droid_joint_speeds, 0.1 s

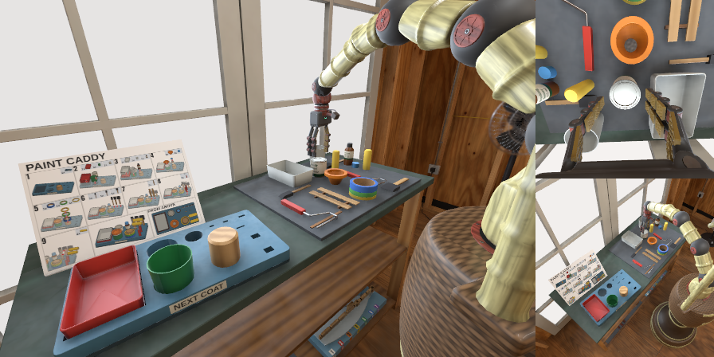R joints 0 48 15 54 0 62 -21, 813 6 972, 1 0 -100, -37 93 0, 84. Torso joints 265. Base. Camera -153 516 1278, 89 -24 -38, -27 -96 -4

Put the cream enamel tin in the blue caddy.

[0.00, 0.03, 0.02, 0.00, 0.00, -0.05, 0.00, 0.36, 0.000, 0.000, 0.000, 0.00]
